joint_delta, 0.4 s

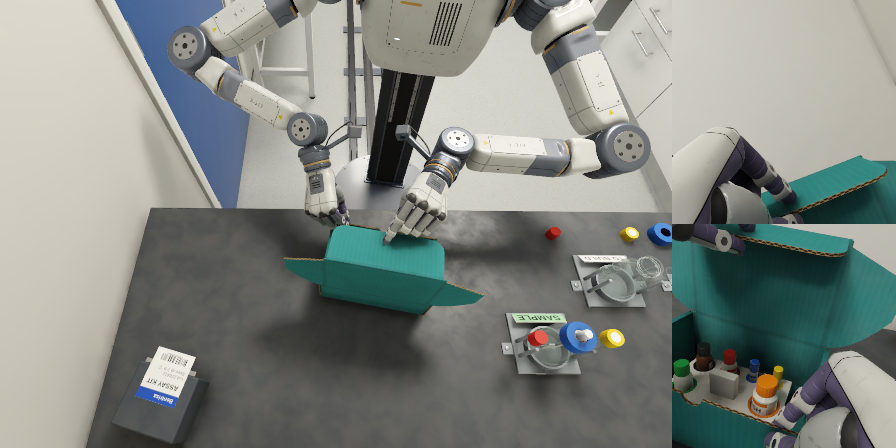R joints 51 56 -76 125 16 -47 95, 507 -101 899, 18 50 -85, 98 -1 21, 0, tips 16 40 124, 17 51 126, 6 45 63, -10 43 56, -22 42 51. L joints 62 34 -83 118 -26 -62 104, 588 -13 1041, 72 -43 -54, -60 0 -80, 1, tips 14 -36 124, 16 -59 127, 6 -45 63, -10 -43 56, -22 -42 51. Torso joints 689. Base. Camera 892 -65 1638, -46 -7 -89, -18 98 1

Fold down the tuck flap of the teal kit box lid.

R500499500498500501499500t503525488i506471485m500500500r500499500l500500500 L511496503486612503478519t502512499i497485495m500501507r500503505l500502505
